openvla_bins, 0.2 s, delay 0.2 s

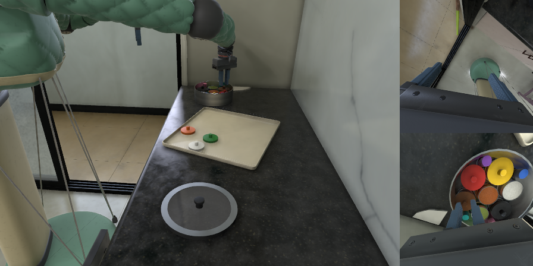R 116 -244 1379, 0 88 47, -86 24 -45, 21. L -310 -467 1438, -1 88 47, 24 46 -85, 110. Base. Camera 515, 0 -88 -47

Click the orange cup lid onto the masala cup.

115 138 99 128 128 128 62 128 128 128 128 128 128 255 128 128 128
